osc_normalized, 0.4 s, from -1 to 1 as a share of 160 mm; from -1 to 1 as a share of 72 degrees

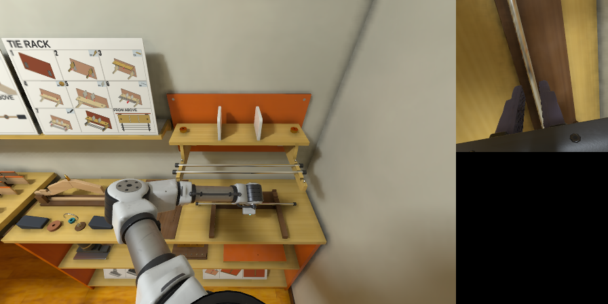R 732 -81 49, 47 0 -88, 88 -1 47, 20. Base. Head 0 39. Camera 256 0 729, 78 0 -63, 0 -100 0

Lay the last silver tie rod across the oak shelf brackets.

[0.090, 0.002, -0.157, 0.000, 0.000, 0.000, 0.64, 0.000, 0.000, 0.000, 0.000, 0.000]
